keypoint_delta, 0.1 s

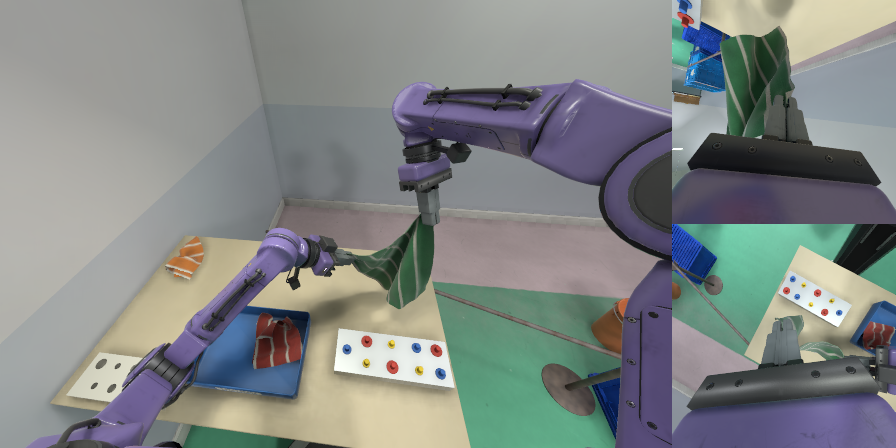R 200 320 349, 25 88 -41, -85 0 -53, 2. L 32 493 375, 72 59 35, -43 -1 90, 6. Base. Head 3 44. Camera 1536, 0 70 72, 100 0 0

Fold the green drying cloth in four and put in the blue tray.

R501503498509502515520502515 L489466521495522472487522478 B500500500
